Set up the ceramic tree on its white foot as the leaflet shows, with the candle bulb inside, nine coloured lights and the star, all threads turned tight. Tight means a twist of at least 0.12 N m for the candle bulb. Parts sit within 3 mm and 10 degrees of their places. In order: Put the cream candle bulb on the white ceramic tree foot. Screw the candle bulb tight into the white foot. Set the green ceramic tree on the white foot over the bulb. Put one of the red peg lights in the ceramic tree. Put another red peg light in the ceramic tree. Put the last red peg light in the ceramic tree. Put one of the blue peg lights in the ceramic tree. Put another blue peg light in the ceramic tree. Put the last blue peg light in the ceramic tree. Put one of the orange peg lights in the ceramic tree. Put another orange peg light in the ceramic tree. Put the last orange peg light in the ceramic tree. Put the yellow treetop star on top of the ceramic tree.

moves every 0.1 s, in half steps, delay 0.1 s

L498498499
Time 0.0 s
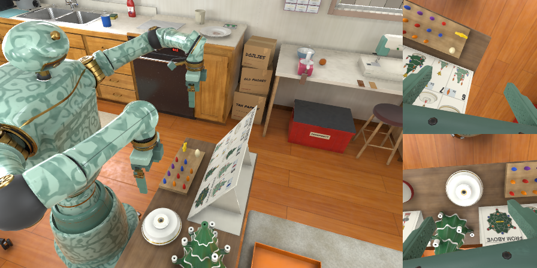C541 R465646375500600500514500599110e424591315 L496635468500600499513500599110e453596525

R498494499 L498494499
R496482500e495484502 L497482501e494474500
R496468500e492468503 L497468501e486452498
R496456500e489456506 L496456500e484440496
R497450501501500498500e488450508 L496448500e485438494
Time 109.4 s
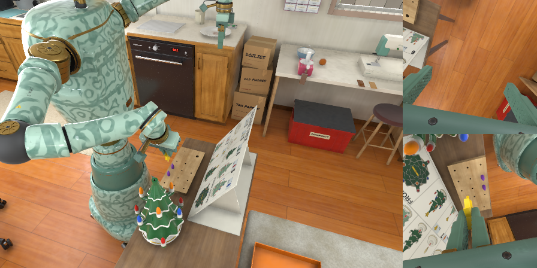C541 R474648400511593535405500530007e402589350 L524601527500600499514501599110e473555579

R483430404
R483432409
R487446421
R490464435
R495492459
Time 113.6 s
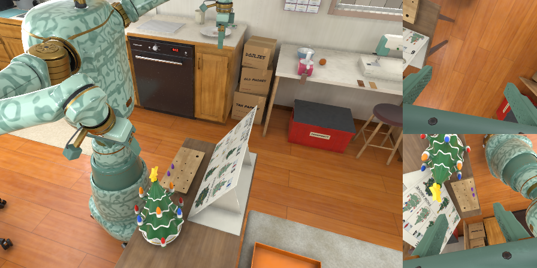C541 R452614371510593536405499530069e375579350 L524601527500600499514501599110e473555578

hold
hold
hold
hold
hold
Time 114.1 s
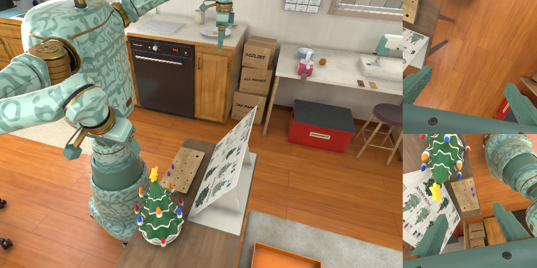C541 R452614371510593536405499530069e375579350 L524601527500600499514501599110e473555578

done
